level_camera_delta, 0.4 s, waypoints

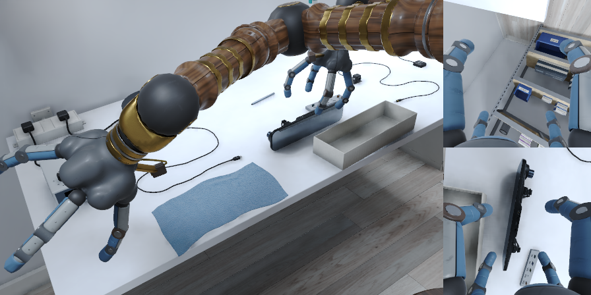R 234 587 1085, -31 95 -4, -1 4 100, 133, tips 0 -73 179, 80 0 179, 0 80 179, -80 0 179. L -306 431 473, -76 64 1, 64 76 -16, 195, tips 0 110 179, 110 0 179, 0 -110 179, -110 0 179. Camera 712, -5 57 82, 100 8 0

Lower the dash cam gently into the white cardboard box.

R494520499478519495479t500504500i481500500m500481500r519500500 L500500500
